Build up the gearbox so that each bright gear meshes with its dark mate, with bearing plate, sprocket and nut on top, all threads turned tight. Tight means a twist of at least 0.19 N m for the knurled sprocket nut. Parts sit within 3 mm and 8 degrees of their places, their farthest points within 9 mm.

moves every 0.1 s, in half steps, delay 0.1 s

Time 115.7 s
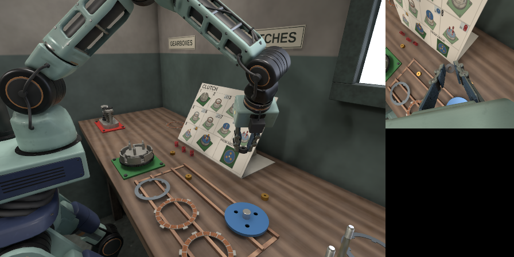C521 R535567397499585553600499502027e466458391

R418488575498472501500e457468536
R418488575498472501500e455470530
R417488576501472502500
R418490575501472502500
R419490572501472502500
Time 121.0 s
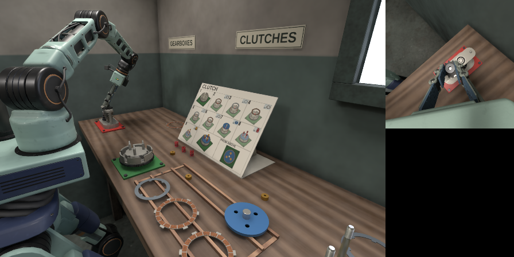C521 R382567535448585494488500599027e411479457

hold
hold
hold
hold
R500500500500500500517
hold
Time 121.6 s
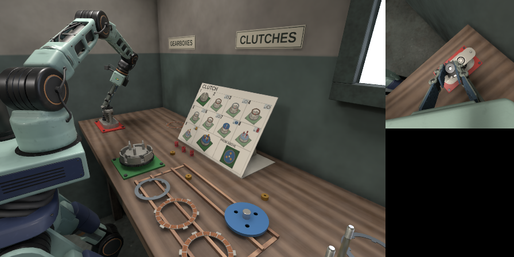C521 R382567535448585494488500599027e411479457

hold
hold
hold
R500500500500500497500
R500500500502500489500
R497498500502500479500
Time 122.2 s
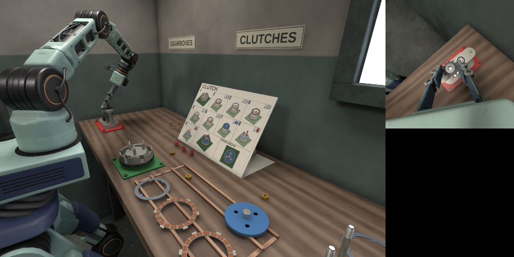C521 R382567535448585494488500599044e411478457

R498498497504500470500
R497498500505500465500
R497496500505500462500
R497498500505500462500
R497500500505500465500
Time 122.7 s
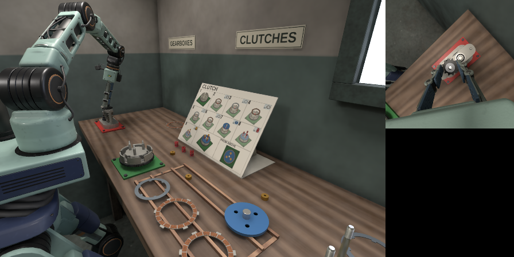C521 R382566535473596497489500599044e399472453

R498498501504500470500
R498498501503500476500
R500500500501500484500
R499500498501500492500
hold
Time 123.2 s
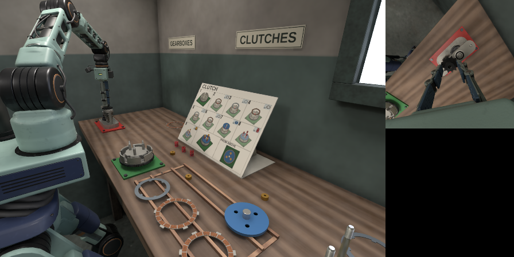C521 R381566535498600500489500599044e387471451

R500500500
hold
hold
hold
R500506500500500500493
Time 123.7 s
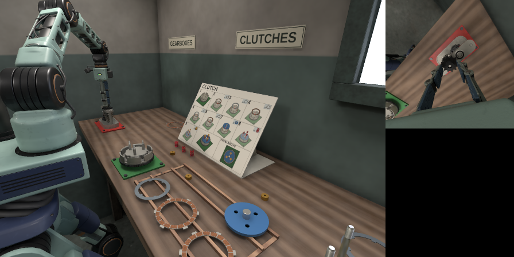C521 R381566535499600500489500599044e386471450

R501512502499496498500
R501510502499476498500
R501502502500452500500
R502498499500426500500
R500500500500406500500
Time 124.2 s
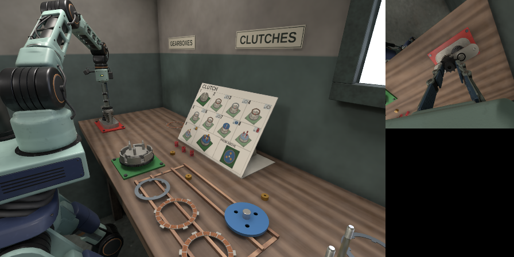C521 R382568535500600500464500593037e387472451

R500500500500400500500
R500500500500398500500
R500498500500398500500
R500500500500398500500
R500500500498398501500
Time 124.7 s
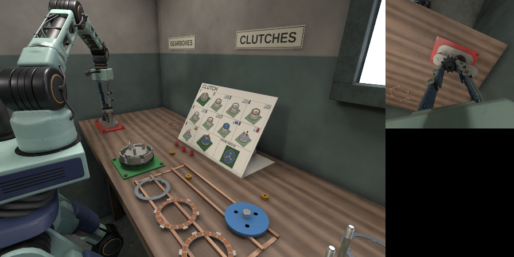C521 R382568535500600500403500524037e393472452

R500500500498396501500
R500500500500396500500
R500500500501396502500
R500500500501396502500
R500502500500402500500
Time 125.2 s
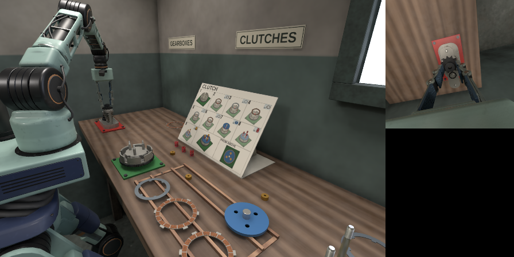C521 R382568535500600500426500433037e399472453

R499500498500428500500
R500500500500452500500
R500500500500464500500
R500502500500468500500
R500500500500466500500
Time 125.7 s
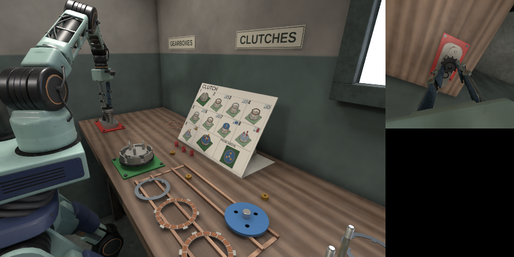C521 R382568535500600500474500404037e403473454

R500500500500466500500
R500500500500466500500
R500500500500468500500
R500500500500468500500
R500500500500466500500
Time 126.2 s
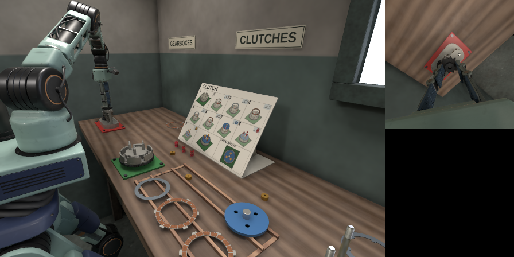C521 R382568535500600500505500400037e405474454

R500500500500466500500
R498500501500462500500
R500500500500436500500
R500500500500412500500
R502500499500400500500
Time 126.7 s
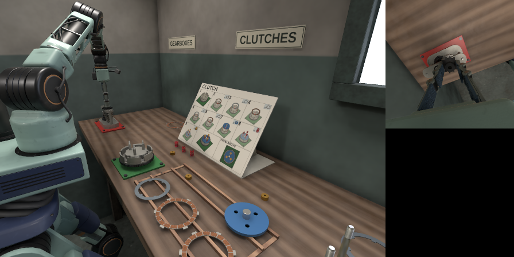C521 R382568535500600500551500414037e408475455

R500500500500404500500
R500500500501428502500
R500500500501450502500
R500500500500464500500
R500500500500466500500
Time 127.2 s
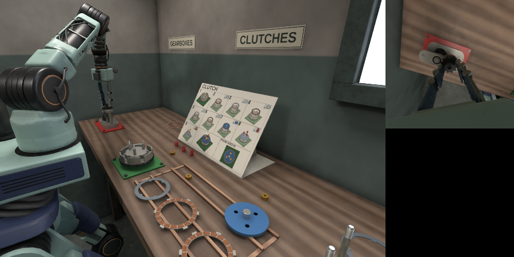C521 R382568535500600500595500469037e412477456

R500500500500466500500
R500500500500466500500
R500500500500458500500
R500500500500452500500
R500500500500468500500
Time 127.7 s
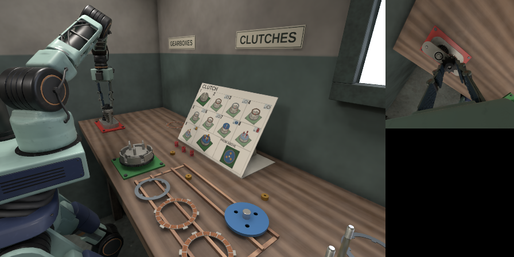C521 R382568535500600500600500502037e414478456

hold
hold
R500500500500500500486
hold
hold
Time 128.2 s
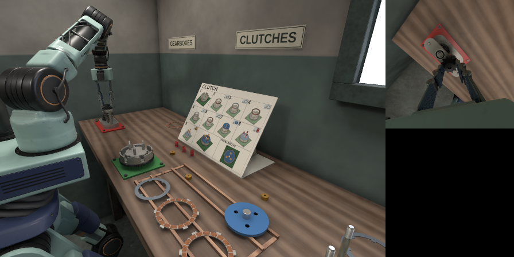C521 R382568535500600500599500512035e414478456

hold
hold
hold
R500500500500506500500
R500500500500526500500
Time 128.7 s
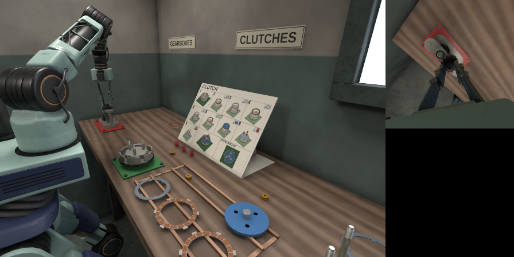C521 R381568535500600500599500511027e414478456

R500500500500550500500
R500500500500578500500
R500500500500598500500
R500500500500608500500
R500500500500608500500
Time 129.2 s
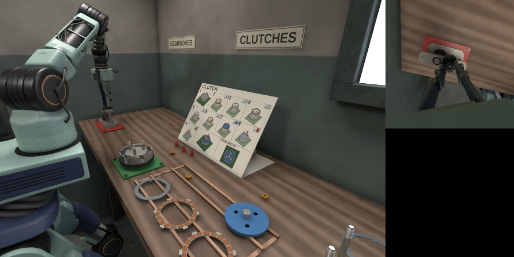C521 R381568535500600500580500440027e410476455

R500500500499610498500
R500500500499608498500
R500500500500610500500
R500500500500604500500
R501500502500578500500
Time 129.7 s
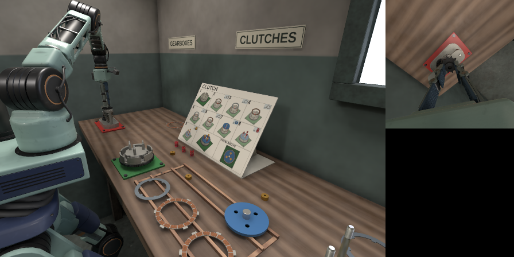C521 R381568535500600500500500400027e406474454

R501500502500550500500
R501500502500538500500
R501500502500536500500
R501500502500536500500
R501500502500536500500
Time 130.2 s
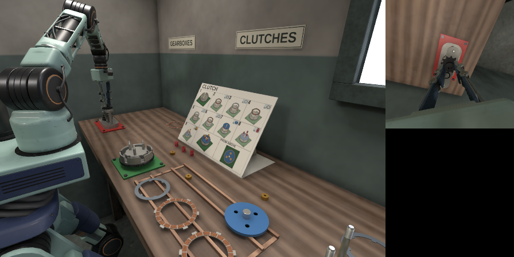C521 R381568535500600500452500413027e402472453

R501500502500534500500
R501500502498536501500
R501500502498536501500
R501500502500534500500
R501500502500534500500
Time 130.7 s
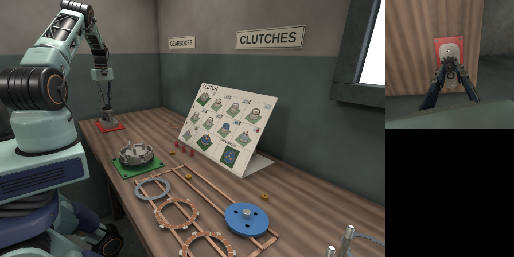C521 R381568535500600500425500433027e400472453

R501500502500542500500
R501500502500566500500
R501500502500592500500
R501502502500606500500
R501502502500604500500
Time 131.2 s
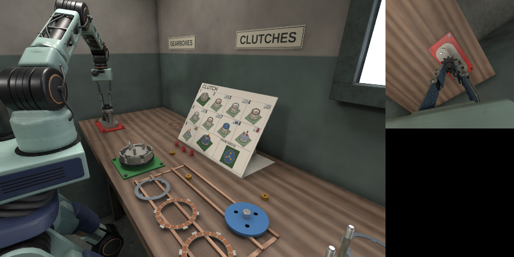C521 R381568535500600500401500487027e397472453

R501500502500578500500
R501500502500552500500
R501500502500538500500
R501500502500536500500
R503500500500536500500
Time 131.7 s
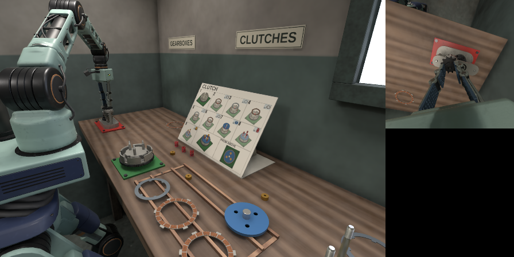C521 R381568535500600500412500548027e393472452

R503500500500540500500e484500499
R503502500500566500500
R503502500499594498500
R503502500499606498500
R503502500499602498500
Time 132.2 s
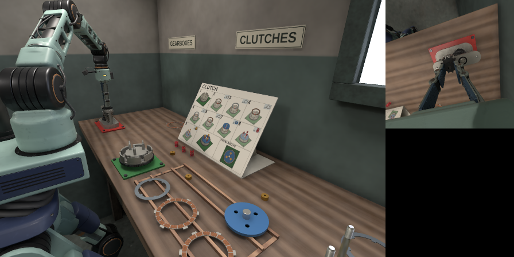C521 R381568535499600500455500589027e389472452

R500500500500458500500
hold
hold
hold
hold
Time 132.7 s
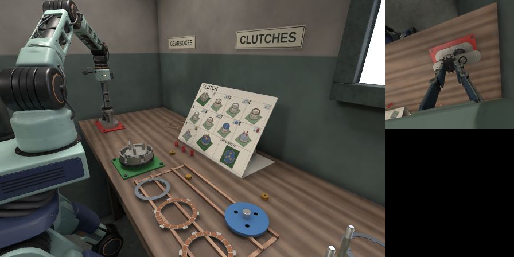C521 R381568535499600500448500585027e389472452

R500500500500524500500
R500500500500550500500
R500500500500572500500
R500500500500590500500
R500500500500598500500
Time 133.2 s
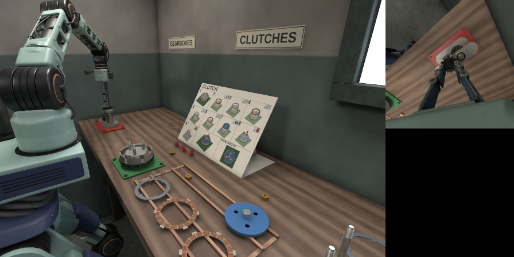C521 R381568535499600500496500600027e386472451

R500500500500600500500
R500500500500600500500
R500500500500600500500
R500500500500600500500
R501500502500596500500
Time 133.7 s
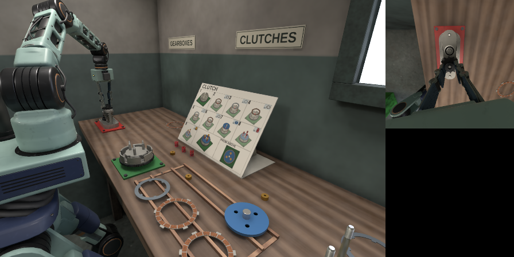C521 R381568535499600501572500569027e381473450

R501500502500580500500
R501500502500560500500
R500500500500534500500
hold
hold
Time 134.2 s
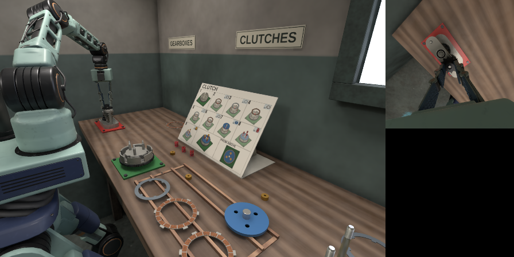C521 R381568535500600501598500520027e377474450

R501500502500500500510
hold
hold
hold
R499500498500494500500
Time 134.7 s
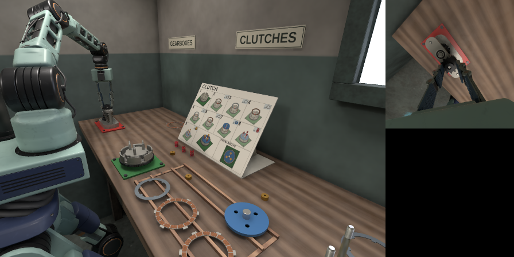C521 R381568535500600501598500519037e378474450

R499500498500476500500
R500500500500452500500
R500500500500426500500
R501500502500406500500
R500500500499398498500
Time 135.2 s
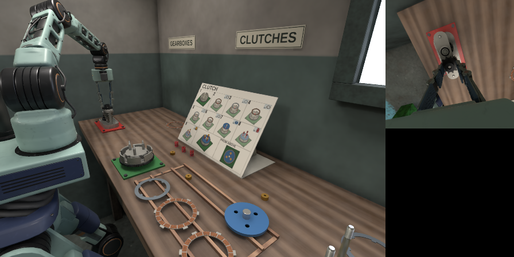C521 R381568535500600501580500559037e380473450

R500500500499396498500
R500500500500398500500
R503500500500398500500e516496501
R502500499500396500500
R499500498500396500500
